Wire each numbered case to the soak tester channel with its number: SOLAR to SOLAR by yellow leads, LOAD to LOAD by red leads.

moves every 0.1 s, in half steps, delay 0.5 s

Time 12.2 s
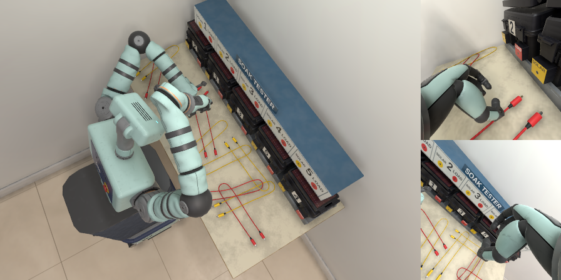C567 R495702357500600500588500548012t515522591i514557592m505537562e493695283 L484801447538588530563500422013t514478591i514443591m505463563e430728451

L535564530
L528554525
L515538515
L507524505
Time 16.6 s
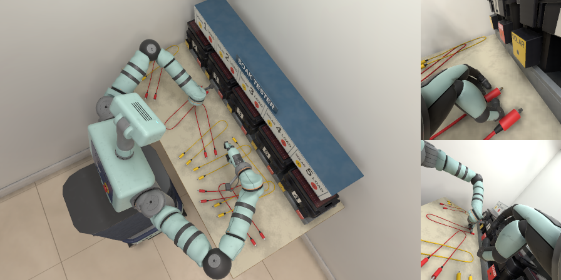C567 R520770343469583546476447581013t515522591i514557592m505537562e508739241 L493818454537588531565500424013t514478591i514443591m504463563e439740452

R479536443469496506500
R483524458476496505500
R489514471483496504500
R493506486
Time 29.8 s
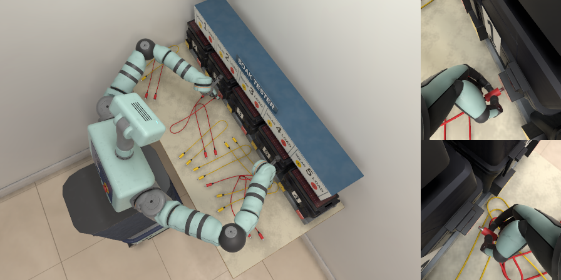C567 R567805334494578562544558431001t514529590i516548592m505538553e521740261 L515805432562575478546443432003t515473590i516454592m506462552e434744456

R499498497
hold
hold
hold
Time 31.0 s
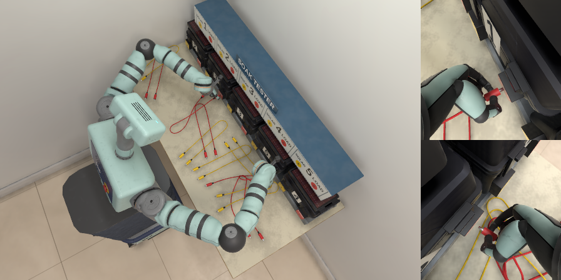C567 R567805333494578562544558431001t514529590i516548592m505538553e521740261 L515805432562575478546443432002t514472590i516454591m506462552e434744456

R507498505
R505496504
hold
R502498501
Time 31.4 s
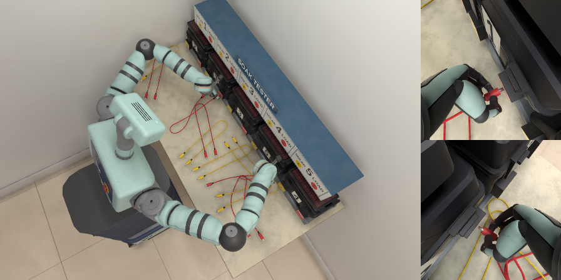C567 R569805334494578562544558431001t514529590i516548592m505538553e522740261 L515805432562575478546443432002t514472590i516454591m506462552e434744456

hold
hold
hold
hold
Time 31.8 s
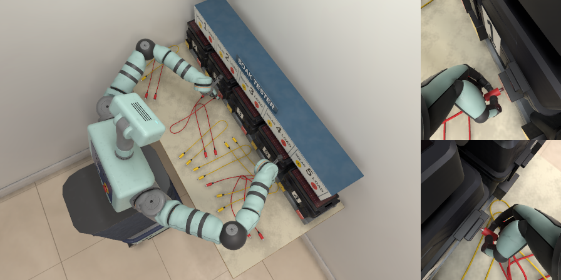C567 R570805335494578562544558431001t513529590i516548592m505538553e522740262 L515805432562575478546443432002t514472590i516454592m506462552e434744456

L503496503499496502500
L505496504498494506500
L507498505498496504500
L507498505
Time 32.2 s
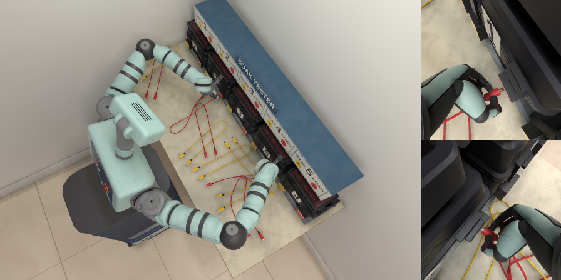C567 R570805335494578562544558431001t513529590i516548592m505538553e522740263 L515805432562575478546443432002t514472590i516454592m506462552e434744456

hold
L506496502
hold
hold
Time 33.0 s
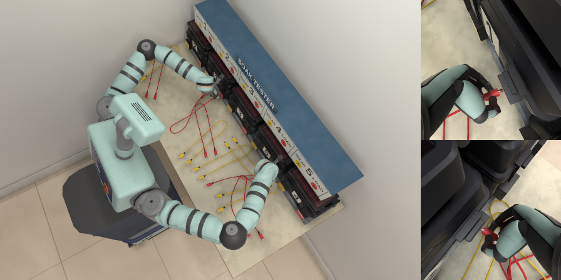C567 R570805335494578562544558431001t513529590i516548592m505538553e522740263 L516805432561577479549443434002t512472590i516454591m506462552e436744455

L512496507
L509494508t505478485i505522482
Rt505521486 L504494506
L505492504
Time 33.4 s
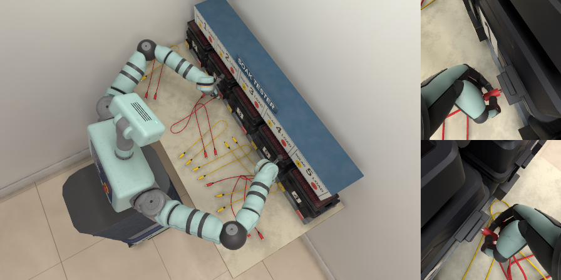C567 R570805335494578562544558431001t513529590i516548592m505538553e522740263 L516805432561577479549443434002t513472590i516454591m506462552e436744455

L508490501
L509494500
L509496500
L508498501
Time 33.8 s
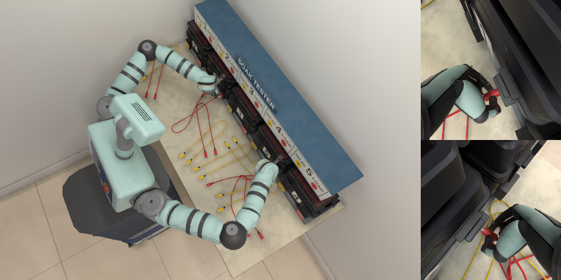C567 R570805335494578562544558431001t513529590i516548592m505538553e522740263 L517805433561577479549443434002t513472590i516454592m506462552e436744454

L507500503
L506498507
L505498509
L508496508
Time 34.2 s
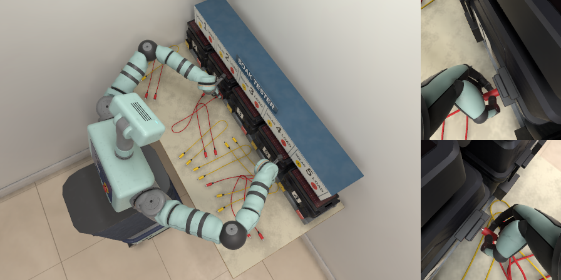C567 R570805335494578562544558431001t514529590i516548592m505538553e522740263 L518805433561577480550443434001t512471589i516453592m506462552e437744454

L508496506
L509496504
hold
hold
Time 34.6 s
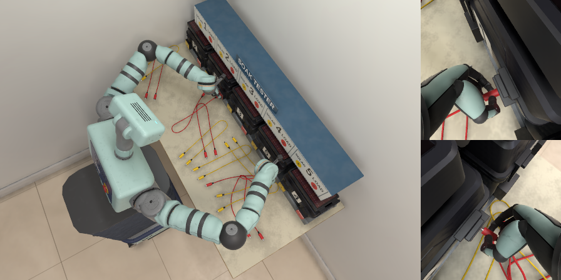C567 R570805335494578562544558431001t514529590i516548592m505538553e522740263 L518805433561576479549443434001t512472589i516454592m506462552e437744454

R502498505497516501500
R503498508497530501500e506492522
R508496508500524500500
R511496509500512500500
R514498508
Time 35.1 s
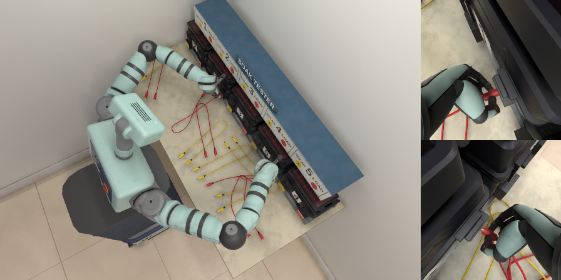C567 R570805335494578562544558431001t514529590i516548592m505538553e522741263 L518805433561577480549443434001t512471589i516453592m506462552e437744454

R514498508
R511498505
R507496503
R507494505
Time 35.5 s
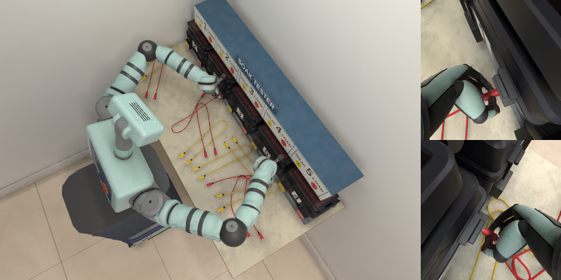C567 R570805335503579561533557425001t513529590i516548592m505538553e523739265 L518805433561576480549443434001t512471589i516453592m506462552e437744454

R505492509
R504494511
R504498511
R505500509
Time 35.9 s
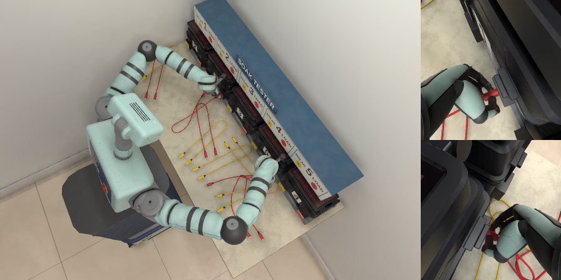C567 R572805336504579561532557424001t512529590i516548592m505538553e524740267 L518805433561576480549443434001t512471589i516453592m506462552e437744454

R508502508500500500500
R508500506
R511500505
R510498507
R509498508
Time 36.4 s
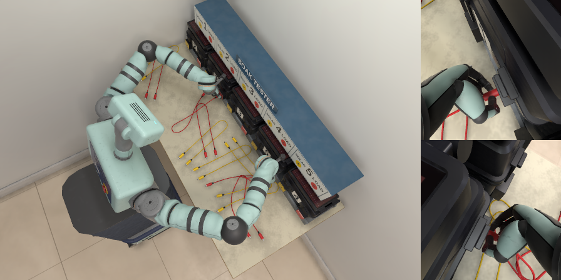C567 R572805336504579561531557424001t512530590i515548592m505538553e524740267 L518805433561577480550443434001t512471589i516453592m506462552e437744454

hold
hold
R502498505t504512494i503487493 L504496502t503488494i503513492
R497498503t501500500i500499500 L498496499t500499500i500501500
R494498499t500499500i500501500 L496496498500500500500t500501500i500499500
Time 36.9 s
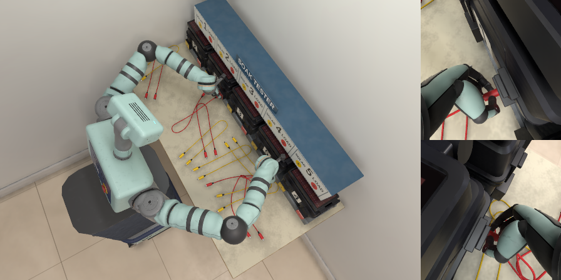C567 R572805336504579561531557424001t511529589i515548592m505538553e524740267 L518805433561576480549443434001t512471589i516453592m506462552e437744454

R494496499t500498500i500502500 L494496498t500502500
R494494499t500498500i500502500 L493494497t500502499i500499499
R493492497t500497500i500502500 L491490500t500503499i500499499
R488484486t500492502i499508500m500499503 L482482501t500508501i499491499m500501504
R484476478t502495501i499508499m500500505 L471476501t501506501i499491499m500502506
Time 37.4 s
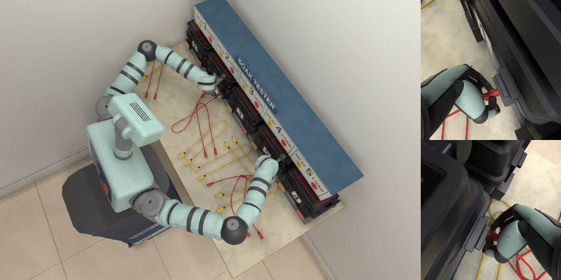C567 R572805336504579561531557424001t511529589i515548592m505538553e524740266 L518805433561576480549443434002t512472590i515453592m506462552e437744454

R474474474503508503500i499505499m500500505 L460470498506500502500t502502501i499493500m500501507
R464476472508518508500m500500505 L448468495509498508500i500498500m500500506
R463482475513534516500t501500500m500500504 L441466496521496516500
R465488480518546523500m500499504 L440468498534496523500t501499500m500500503
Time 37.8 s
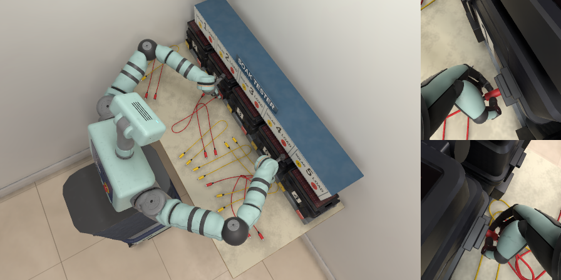C567 R571805336504579561531557424005t511526589i515551592m505538553e523739265 L517805433561577480550443434006t512475589i515450592m506462552e436743455

R466490483518552525500t501500500 L444474500542496525500
R466490488515554526500 L452484501545494522500
R465490489514552528500 L462498503545494517500
R463490490511552529500 L472512505544494515500
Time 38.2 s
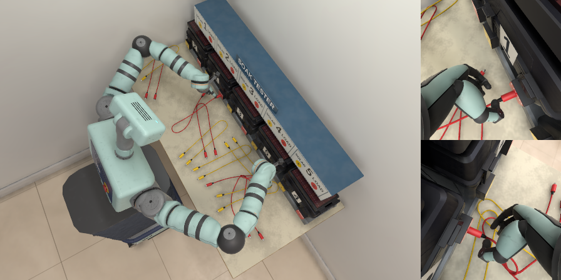C567 R566800330506577563525560424014t513521591i514558591m505537558e519737258 L508799433559579483551447433014t513479590i514442591m506464559e430739456

R463490490510552528500 L481524503531496509500
R462490492507552529500e491496490 L488530502515498505500
R459488493504552530500 L493520501
R459488495503552529500
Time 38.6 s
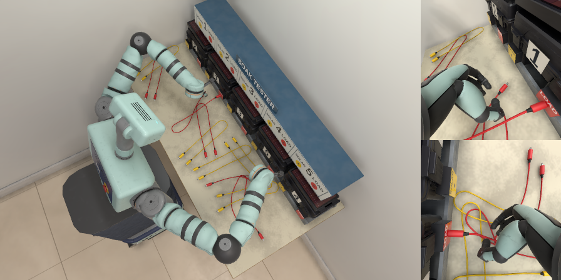C567 R559798327519571568484570431013t514521591i514558591m505536562e516738252 L496795434546588509560477423013t514478590i515443591m506464562e433728450

R459490493501552529500 L497498501
R461490494500552530500
R460492496499552532500
R462492497496552533500
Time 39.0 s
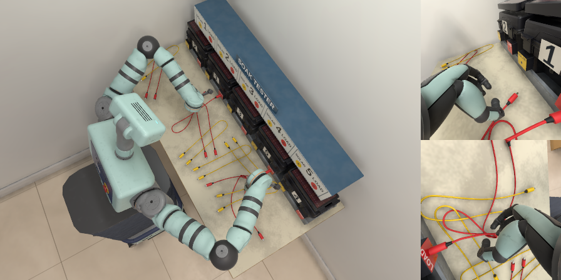C567 R552797324530571564444567451013t514521591i514558591m505536562e514739248 L492800435539587531563499422013t514478590i515443591m506464562e441727444

R462492497495550533500
R462492497493550532500
R462494497492550534500
R464496498491548535500
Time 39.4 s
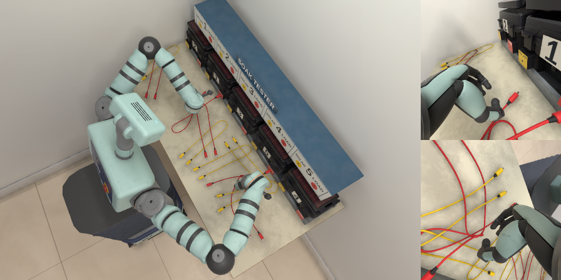C567 R544795322537578550416552481013t514521591i514558591m505536562e511739244 L492801435539587531563500422013t514478590i515443591m506464562e441727443

R466496498489548535500
R466494498487548536500
R466496498487548536500
R468498499487546536500
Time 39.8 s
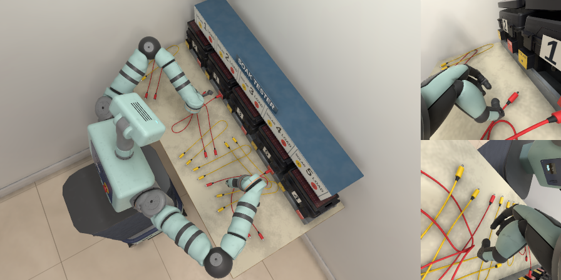C567 R534794321531590531406526520013t514521591i514558591m505536562e509740241 L492801435539587531563500422013t514478590i515443591m506464562e441727443

R470500498484546537500
R472500499481546538500
R474502500481544540500
R477504499481544540500
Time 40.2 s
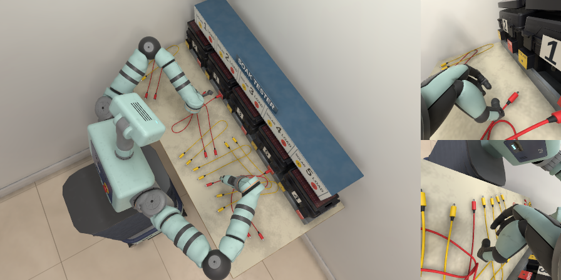C567 R527794320517597515413507549013t514521591i514558591m505536562e508740240 L492801435539587531563500422013t514478590i515443591m506464562e441727443

R478504499479544539500e501498503
R478506499479542539500
R479506498478538536500
R479510498479532532500
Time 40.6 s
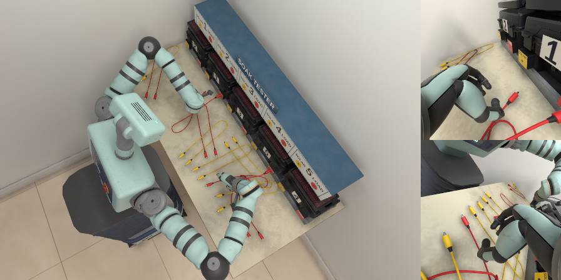C567 R520795319492600501436494577013t514521591i514558591m505536562e507741239 L492801435539587531563500422013t514478590i515443591m506464562e441727443

R481518498486524522500
R483522499493514512500
R487512499
R494502499499500502500
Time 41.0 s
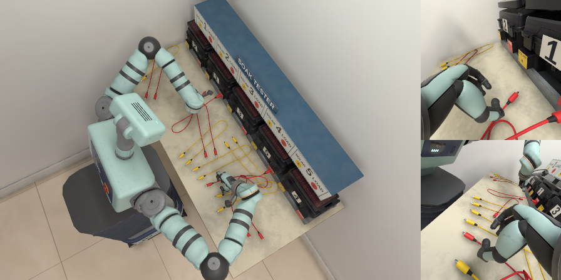C567 R515796319461592494468493594013t514521591i514558591m505536562e507741238 L492801435539587531563500422013t514478590i515443591m506464562e441728443

R497498501
hold
hold
hold
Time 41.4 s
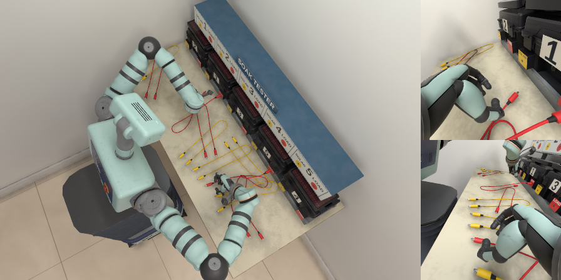C567 R511800318444582493487500599013t514521591i514558591m505536562e506742238 L492801435539587531563500422013t514478590i515443591m506464562e441727443

hold
R497496503
hold
hold
hold
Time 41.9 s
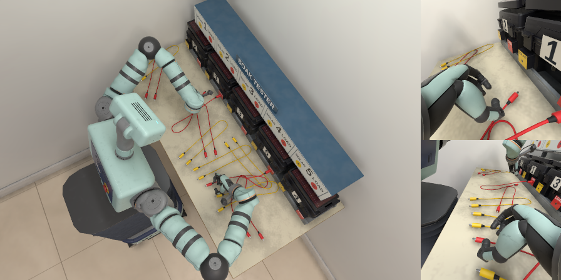C567 R510801318443582493487500599013t514521591i514558591m505536562e507743238 L492801435539587531563500422013t514478590i515443591m506464562e441727443

R497508507500494500500 L501508507503494497500
R497518518500486500500 L504520515506488496500
R500526526501480498500 L508528521507482494500
R500530526501478498500 L508532521506480492500
R498524521500482500500 L505526518505484493500
R494518515500486500500 L505518513504490495500
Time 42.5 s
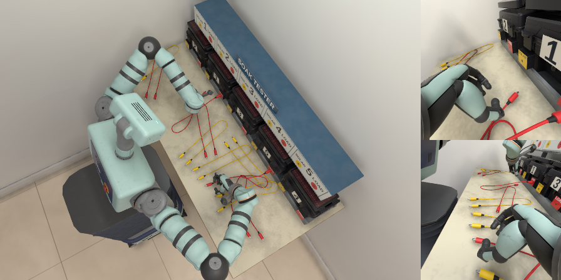C567 R510801318443582493487500599013t514521591i514558591m505536562e507743238 L492801435539587531563500422013t514478590i515443591m506464562e441727443

R478528501 L511528520
R465542491 L520542528
R470538489 L518538523500500500500
R481524494 L510526513
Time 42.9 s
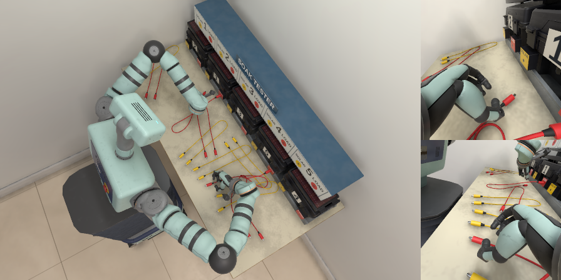C567 R510808323445582484472500596013t514521591i514558591m505536562e516745248 L494808440538583541573500432013t514478590i515443591m506464562e447734442

R490512498 L502514505
R496506498 L497506501
hold
Rm500500502
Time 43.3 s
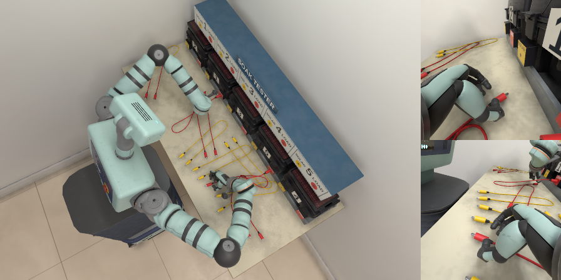C567 R506814323446582482467500595013t514521591i514558591m505536562e517746249 L497814444538582543575500434013t514478590i515443591m506464562e449739443

Rm499500503
hold
Rt500501500
Rm500501504
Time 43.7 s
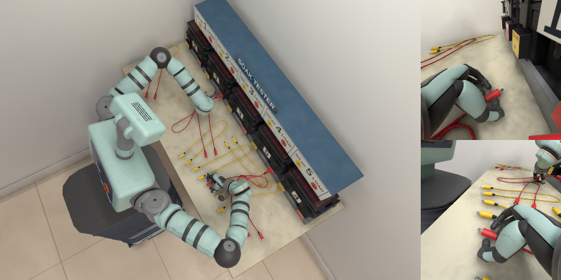C567 R504818323446582482468499595013t514521591i514558591m506536561e517748249 L498819446537582544576500434013t514478590i515443591m506464562e450742443

Lt499500501i499501501
Rm500501504
Rm500500504
Rm500500504
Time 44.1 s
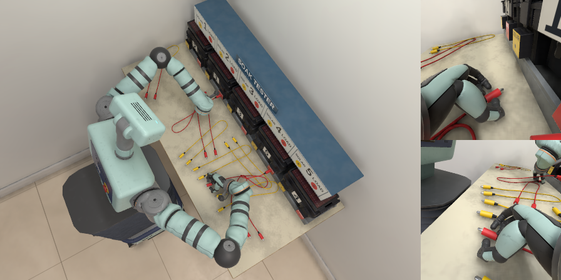C567 R504818323446582482468499595013t514521591i514558591m505536560e517748249 L498819446538582543575500434013t515478590i515443591m506464562e450742443

hold
R496500500t500504500i500495500m500500502 Lt500495500i501505500
R496498500m500500501e503496508
R496496498t500504500 Li501505500
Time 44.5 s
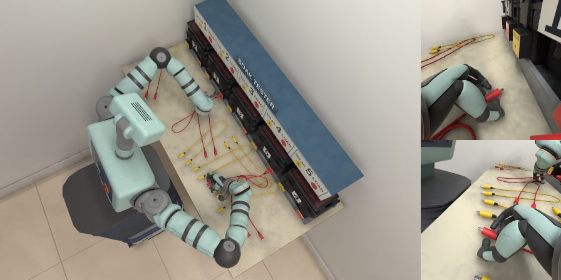C567 R504818323446582482468499595012t514522591i514558591m505537561e517748249 L498818446538582543575500434012t515478591i514443592m506464562e450742443

Ri500495500 Lt499502500i500505500
Rt500502500i500495500 Li500505500
Li500505500
Ri500495500 Li501505500
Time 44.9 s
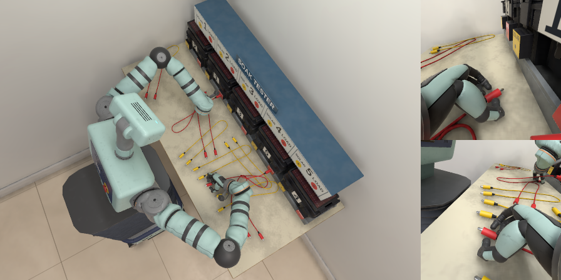C567 R504818323446582482468500595010t514524591i514556591m505536562e518747249 L498818446538582543575500434010t515477591i515446592m506464562e450742443

Rt501502498i501497498 Li500503500
Rt502512493i503488492m500500498 Lt500491497i501507496m500500499
Rt503520487i504482486m500500497 Lt501482491i503514489m500500497
R497494501t503522486i505481485 L499496502t502478488i504517486
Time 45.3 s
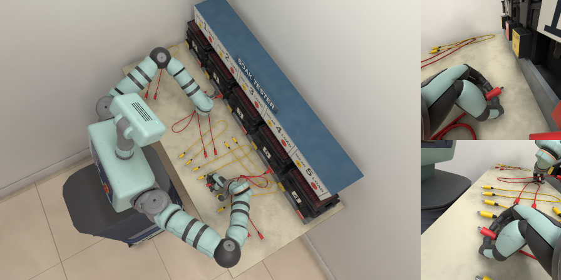C567 R504818322446582482468499595005t514526591i515551592m505536562e517747249 L498819446538582543575500434006t515476591i515451592m506464562e450742443

R497488501t503522486i505479485m500500497 L497490501t501483492i503514490m500500497
R501478498502496496500t503522486m500500497 L490476498t502483492i503516489m500500497
R507462494507490490500t503521487i505480485 L476458494496500500500t502487494i503513492
R509454493512484481500t502519488i504481486m500500497 L464440498487500501500t502490495i502511493m500500497
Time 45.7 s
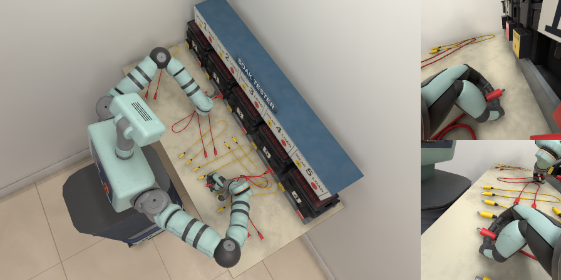C567 R504818322446582482468500595002t515527590i515548591m505536562e517747249 L498819446538582543575500434005t515477591i516454592m506464562e450742443

R510458491521472472500 L460426507475502502500t502487494i503513491
R513464490525464467500m500500497 L461420516466504503500t502484492i503515489m500500497
R515470491524462465500 L466418524465506500500t502482490i504517487
R516472489522460464500 L469416532467508496500t503480488i505519485m500500498
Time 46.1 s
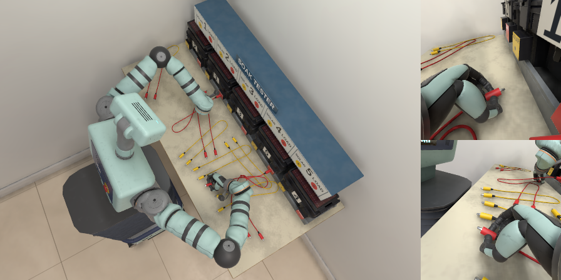C567 R505816322447583481466499594001t515529590i515548591m505536558e517746249 L498816446538582543575500434002t514473590i516454592m506463559e449740443

R519470486522458464500t503519488m500501498 L471416537468512493500m500499498
R520470485522458464500 L474416539472514488500t503484492i504516489
R520470485520458463500 L477416542474516484500t502489495i503512492m500499498
R524470484518458464500 L483420545477518482500t502490496i503511493
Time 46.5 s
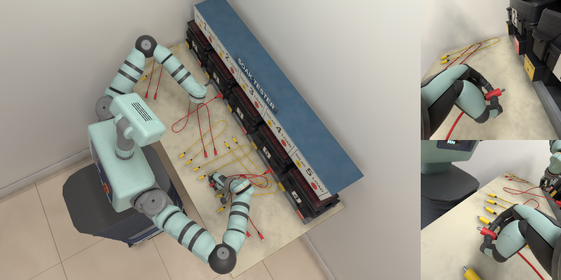C567 R509807320471595487445494583001t515529590i516548592m505536555e512742243 L489799447538589525574487434002t515473590i516454592m506463555e429728452

R527468483517458466500 L488424547483520479500
R529468482514458467500 L493432547486522477500t502487494i503514491
R532470481512458466500 L499440543491524474500t502488494i503512492m500500501
R532470481512456466500 L507452540495518476500t502485493i504514490
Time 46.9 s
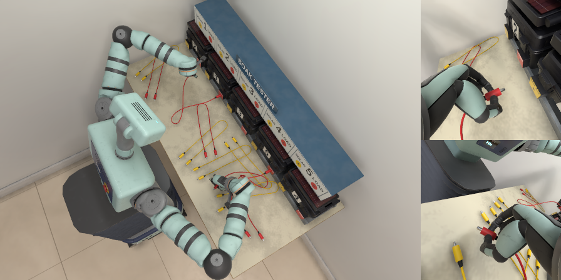C567 R514802318497600498423499564001t515529590i516548592m505537553e509741240 L484784453544590502567469432002t515473590i516454592m506463553e411726457

R535468480511456465500 L516468533497510486500t502488494i503512492
R537470479508456466500 L518480523501504494500
R540470478508456466500t503520487i504480484 Lt501486493i503514490
R540468478505456467500t504521486i505480483 L502496501
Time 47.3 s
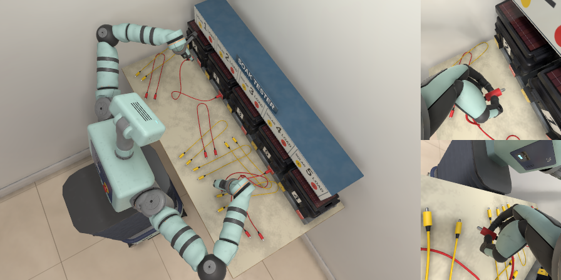C567 R521795315522596515408515537001t515529590i516548592m505537553e504740237 L482767463556581481549449429003t515474590i516454592m506462552e396728459

R540466478504456467500t504522485i505479482 Lt501489496i502511493
R542468479502456466500
R544468480501454468500
R546468480498454469500 Lt502489495
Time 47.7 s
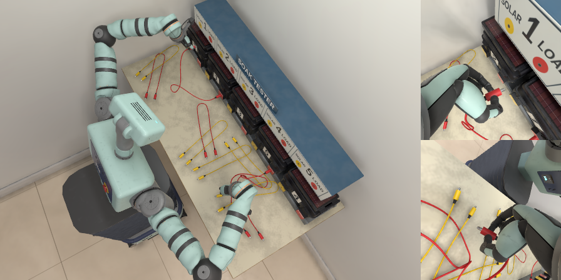C567 R530789311538586533408537508001t515529590i516548592m505537553e501740234 L485759470563573474536442427003t515474590i516454592m506462553e393729459

R546468480496456470500
R547468481494456469500
R547468481494454469500
R547468481491454470500
